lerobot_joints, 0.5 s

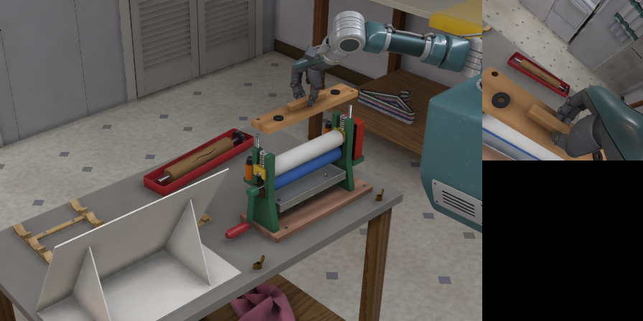R joints 70 45 -64 102 49 -81 52, 614 -149 315, 0 0 -100, 100 -1 0, 12, tips 15 33 124, 23 60 125, 6 60 126, -10 42 57, -21 38 54. Torso joints 797. Base. Camera -491 1057 1116, 64 -57 -51, -67 -74 -1
{"j1.pos": 70.1, "j2.pos": 45.2, "j3.pos": -64.2, "j4.pos": 102.3, "j5.pos": 48.9, "j6.pos": -80.9, "j7.pos": 51.9, "grip.pos": 12, "thumb_x.pos": 14.6, "thumb_y.pos": 33.3, "thumb_z.pos": 124.4, "index_x.pos": 23.3, "index_y.pos": 60.3, "index_z.pos": 125.3, "middle_x.pos": 5.9, "middle_y.pos": 60.2, "middle_z.pos": 125.5, "ring_x.pos": -10.2, "ring_y.pos": 41.8, "ring_z.pos": 57.3, "little_x.pos": -20.9, "little_y.pos": 38.5, "little_z.pos": 54.3, "t1.pos": 796.7, "forward.pos": 0.0, "left.pos": 0.0, "turn_left.pos": 0.0}

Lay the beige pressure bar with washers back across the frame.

{"j1.pos": 68.1, "j2.pos": 45.0, "j3.pos": -65.0, "j4.pos": 102.5, "j5.pos": 46.8, "j6.pos": -79.3, "j7.pos": 52.4, "grip.pos": 0, "thumb_x.pos": 18.8, "thumb_y.pos": 63.8, "thumb_z.pos": 110.4, "index_x.pos": 21.0, "index_y.pos": 45.1, "index_z.pos": 119.3, "middle_x.pos": 5.0, "middle_y.pos": 45.1, "middle_z.pos": 117.5, "ring_x.pos": -10.5, "ring_y.pos": 42.1, "ring_z.pos": 56.7, "little_x.pos": -20.1, "little_y.pos": 38.5, "little_z.pos": 54.8, "t1.pos": 796.8, "forward.pos": 0.3, "left.pos": 0.1, "turn_left.pos": 0.0}
